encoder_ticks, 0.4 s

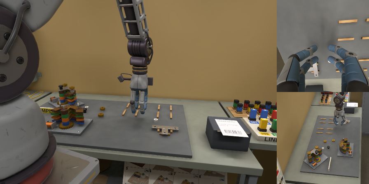R joints 3 42 110 1 29 -16, 757 -28 80, -1 1 -100, 98 21 -1, 27, tips 18 -22 147, 18 21 147, -18 22 147, -18 -21 147. Torso joints 498. Base. Camera 84 -312 388, 87 38 -31, 40 -92 1
2084,2530,3296,2054,2374,1868,27,18,-22,147,18,21,147,-18,22,147,-18,-21,147,498,0,0,2048

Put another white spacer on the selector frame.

2155,2607,3169,2050,2422,1561,27,18,-22,147,18,21,147,-18,22,147,-18,-21,147,498,0,0,2048
